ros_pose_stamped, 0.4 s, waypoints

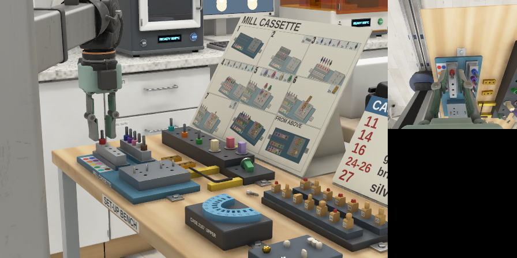R 622 -484 64, 0 0 -100, -1 -100 0, 23. Camera -529 -24 390, 84 -49 -25, -50 -86 -1
pose: {position: {x: 0.6221, y: -0.4840, z: 0.0638}, orientation: {x: 1.000, y: -0.004, z: 0.001, w: 0.000}}
gripper: {position: 0.0230}

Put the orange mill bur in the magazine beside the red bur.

pose: {position: {x: 0.6185, y: -0.5268, z: 0.0959}, orientation: {x: 1.000, y: -0.004, z: 0.000, w: 0.000}}
